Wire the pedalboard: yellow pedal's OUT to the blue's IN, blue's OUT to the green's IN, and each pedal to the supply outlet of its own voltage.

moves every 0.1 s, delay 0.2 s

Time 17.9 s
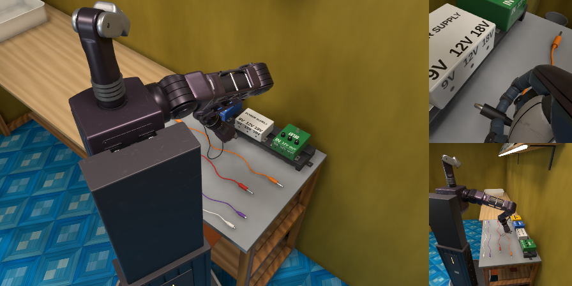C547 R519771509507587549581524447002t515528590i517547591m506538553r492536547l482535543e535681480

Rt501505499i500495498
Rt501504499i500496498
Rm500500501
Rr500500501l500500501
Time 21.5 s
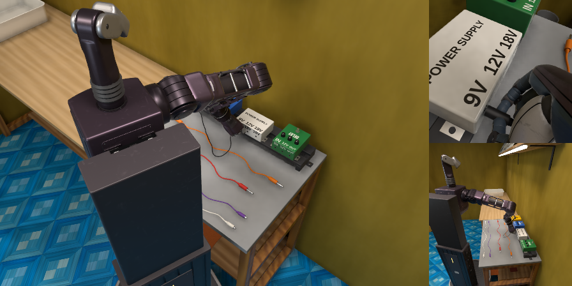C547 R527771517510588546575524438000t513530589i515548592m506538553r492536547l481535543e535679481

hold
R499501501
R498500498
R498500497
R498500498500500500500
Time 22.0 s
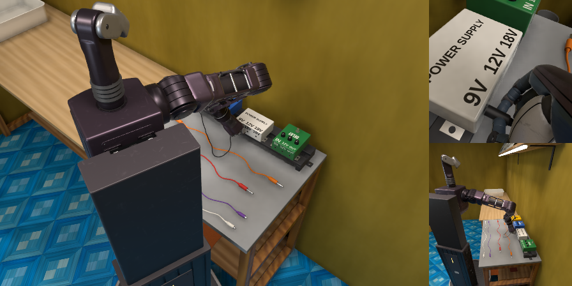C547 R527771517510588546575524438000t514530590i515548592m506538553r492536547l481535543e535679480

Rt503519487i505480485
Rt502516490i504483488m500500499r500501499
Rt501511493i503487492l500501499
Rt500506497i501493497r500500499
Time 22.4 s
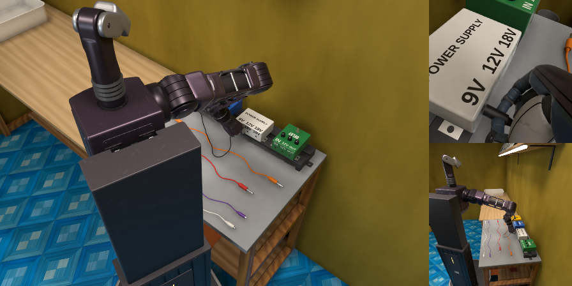C547 R527771517509588546575524439000t515530590i515548592m506538553r492536547l481535543e536679480

R499499500t500501500i500499500m500500501r500499501l500500501
Rt500498500i500502500m500500501l500499501
Rt500496500i499504500r500500501
Rt500494501i499507499m500499502r500500501l501499502
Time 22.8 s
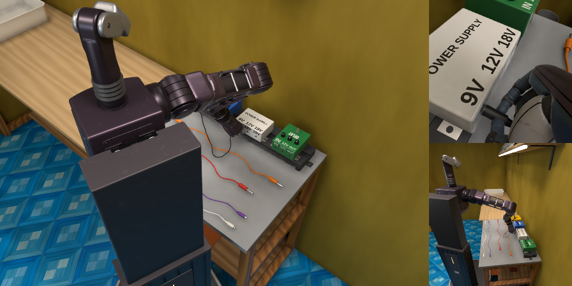C547 R527771516509588546575524438002t514529590i515549592m506538552r492536547l481535542e536679480

Rt500494500i499507499m500499505r500500503l501499502
Rt500498500i500504499m500498506r500499503l501498503
Rm500499506r500497504l500499504
Ri500499500m500500505r500498503
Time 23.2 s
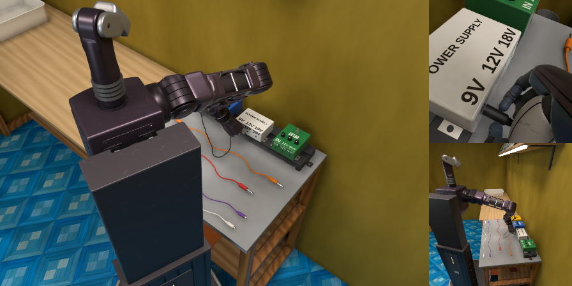C547 R527771517509588546575524439011t514523590i514556591m506537556r492536549l482534545e536679480

Rr500499503l500500502
R496495498501499500500l501500501
R491486497502498500500r500500502l501500501
R478480502504491500500l500500501
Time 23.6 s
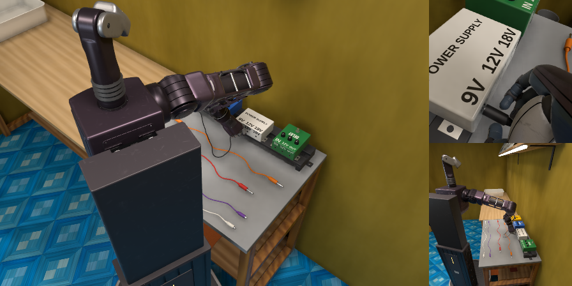C547 R527771517509588546575524439010t514524590i514556591m506536561r492533553l482533548e536679480

R463479514505481500500l500500502
R450484525505473500500r500500501l500500501
R444489533505468499500
R444494537504465497500
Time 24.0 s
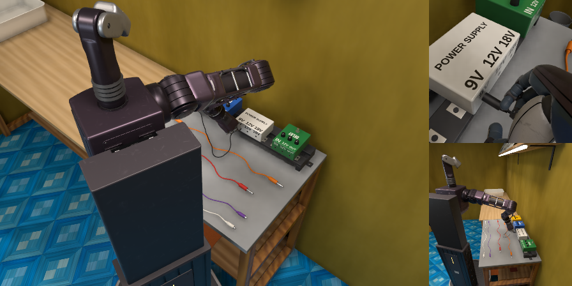C547 R516763520500586552585527455010t514524590i514555591m506536562r492533555l482533550e535678482

R443497540502464496500
R443500541501463495500e473514518
R444503541501463495500
R444506541502463493500
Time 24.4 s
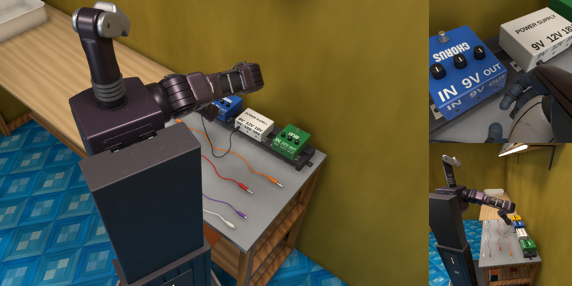C547 R493761535479584549597525500010t514524590i514555591m506536562r492533555l482533550e526684487

R446509540502463491500
R447514540502464489500
R450520539503466488500
R459526531503472489500
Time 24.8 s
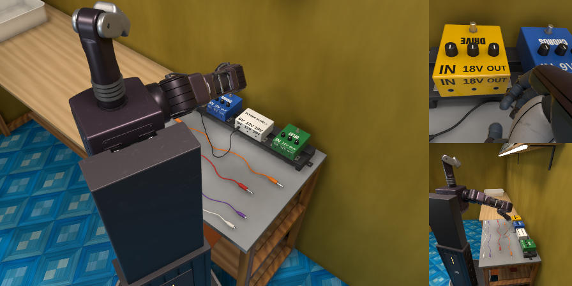C547 R470764551466587536586514549010t514524590i514555591m506536562r492533555l482533550e511690494

R475530518503482491500
R489525507502492495500
R498514501502498498500
hold
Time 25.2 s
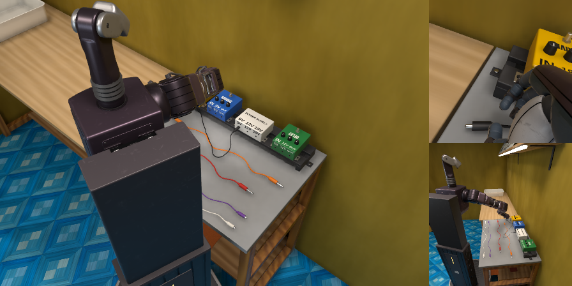C547 R456774562467590527567502574010t514524590i514555591m506536562r492533555l482533550e498696497

hold
R500499499500500500500
hold
hold
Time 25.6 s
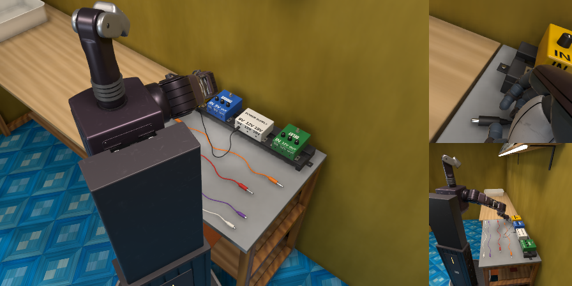C547 R456777562468591528566500575010t514524590i514555591m506536562r492533555l482533550e495698496

hold
hold
R500500499
hold
R500500498
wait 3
R499500502499495498500t500497500i500503500
R499501504498489497500
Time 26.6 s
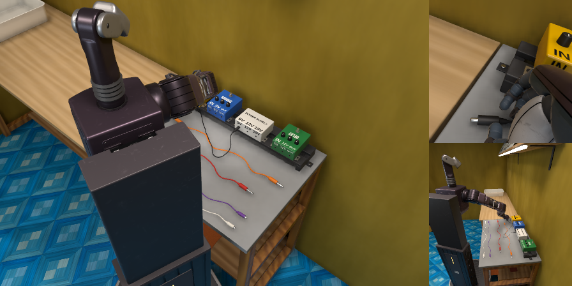C547 R456777562468591528566500575010t514524590i514555591m506536562r492533555l482533550e495698496

R499504505498487497500
R499507505498487497500
R499510504498490497500
R499511502499494498500
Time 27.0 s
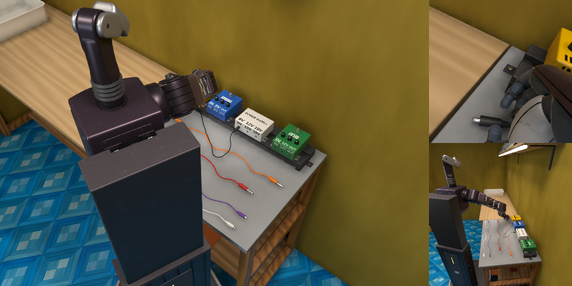C547 R456779564468592521555500584014t514521590i514558591m506536562r492533555l482533550e494698496

R499511500
R500510499
R500506499500500500500
hold
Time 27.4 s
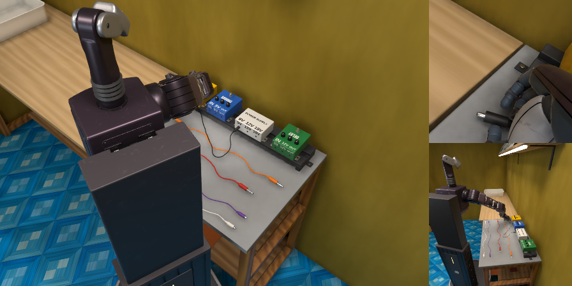C547 R455783565469593517548500588014t514521590i514558591m506536562r492533555l482533550e491699496

hold
Rt500504501i500496501
hold
Ri500495500
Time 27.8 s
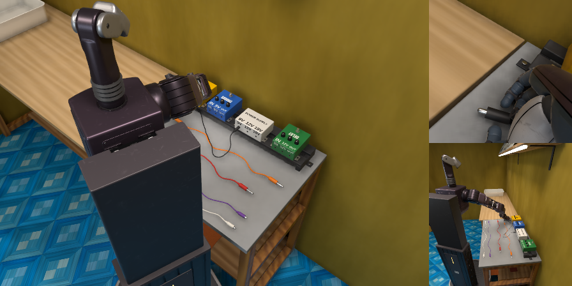C547 R456785565468593517548500588014t514521590i515558591m506536562r492533555l482533550e489700495

Rt500503500i501495500
Ri501495500
R500500499t500502500i501495500
Rt499497500i500495500
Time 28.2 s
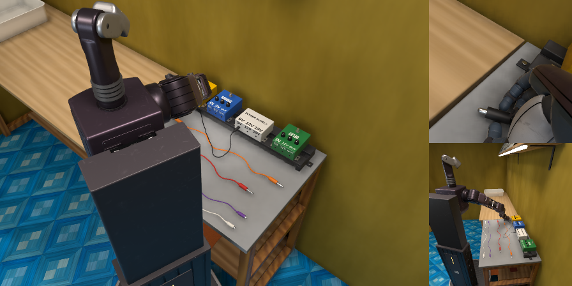C547 R456785565468593517548500588008t515524591i515553592m506536562r492533555l482533550e489700495

Ri500495500
Rt500500499i500499499
Rt500506498i501497497m500500499r500501499l500500499
Rt501510497i502494496m500500497r500500497l501500498
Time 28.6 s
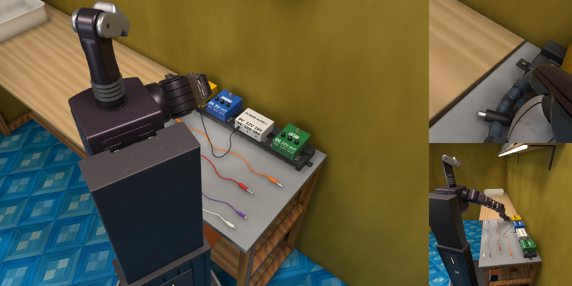C547 R456785565469593517548500588006t515523590i515547592m506536562r492533555l482533550e489700495

Ri501493496
Rt500505498i500495498m500500497l501500498
Rt500503499i500497499m500500497r500500498l500500498
Rr500500498l500500498
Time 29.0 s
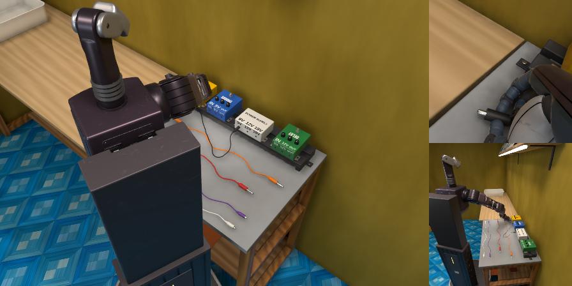C547 R456785565469593517548500588002t515527590i516547590m506536559r492533553l483533548e489700495

Rm500500497r500500498l500500498
Rr500500498l500500498
hold
R499495498m500501498r500501499l500501499
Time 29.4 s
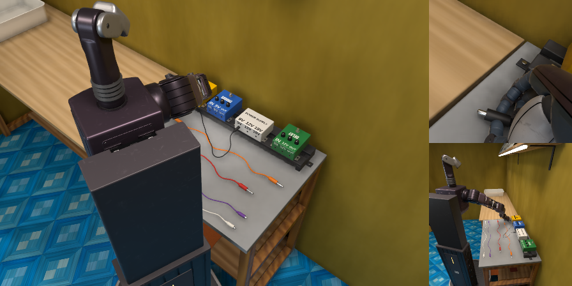C547 R456785565469593517548500588003t515527590i516547591m506537556r492533551l482533546e489700495

R497488495
R498476490499505503500
R500463482498512508500r499501499l500501499
R508459475498522512500e539477501
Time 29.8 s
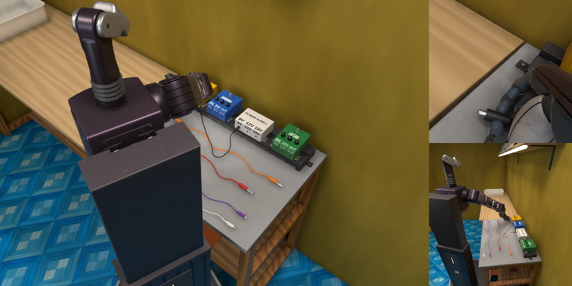C547 R455783564469593517548500588003t515527590i516547591m506537554r492534549l482534545e491699496

R517465470498533514500t500505498i500495498
R524475469498539513500t501506498r500501499
R528484469499542511500t501507497i501494497m500500499
R530489471499543509500t501508497i501493496r500501499l500500499e513492498
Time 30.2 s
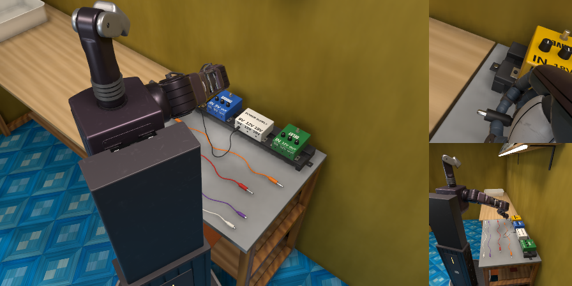C547 R458768556462589526570510570003t515527590i516547591m506538554r491535548l482535544e506691496

R531492472499543508500t501508496i502492495r500501499e506486505
R531495474498543506500e502480509
R532498474498543504500t501510496i502491496e497476512
R533500476497543503500e495476512
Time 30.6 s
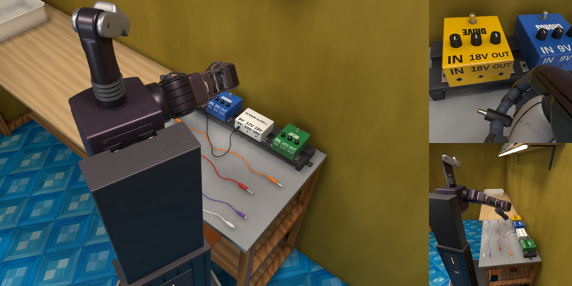C547 R470763545470584545595523521003t515527590i516547591m506538553r491536547l482535543e512688495

R535502477495543503500e500481507
R536506478493541503500e502485504
R536511480490539504500e502487503
R531514487490532504500e500494502
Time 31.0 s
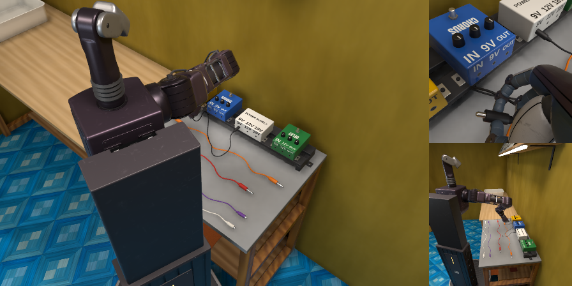C547 R486763534497586552586528458002t514527590i520545592m506538553r492536547l482535543e512678499

R523517496492521503500t503510495i497492495e496503501
R513515501494510502500
R505508501t503509495
Rt503508496i501494497
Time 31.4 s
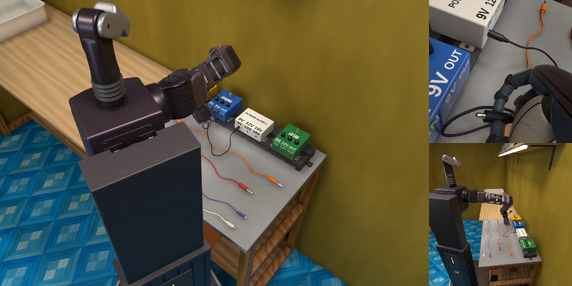C547 R498769530510591541564525427002t514527591i519546592m506538553r492536547l482535543e511677500

Rt501505498i500497499l500501500
hold
Rm500500501l501500501
Rt500504498r500500501
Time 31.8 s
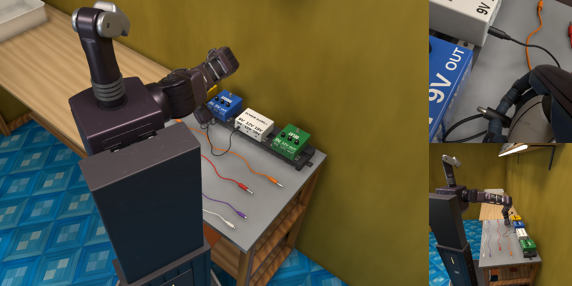C547 R499771530511592538561524425003t516527590i516546592m506538553r492536547l482535543e510678500

R502500501500494500500
R504500504499489500500
R506500506499489500500
R507499508499492501500
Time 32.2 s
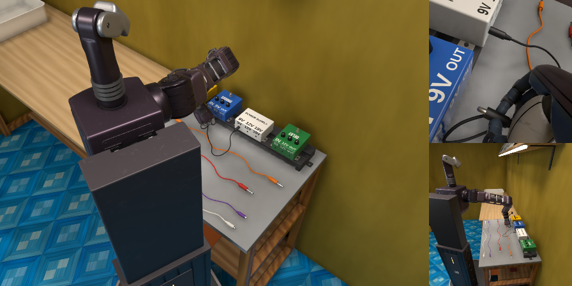C547 R499771531509592538565524428003t516527590i515547592m506537554r492536548l482535544e511678499

R506499507
R504499505
R503500503
R502500503t499504499i501495497
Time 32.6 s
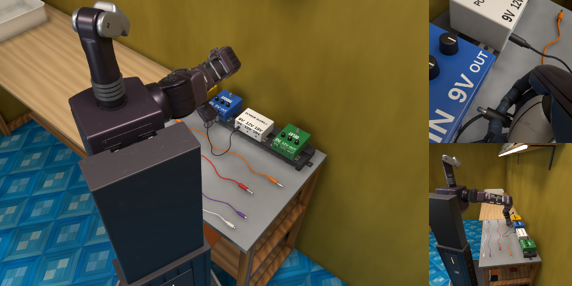C547 R502771534504593537571523434003t516527590i515547592m506538554r492536548l482535544e512678499

R501499501
hold
hold
Rt501505498i501494497
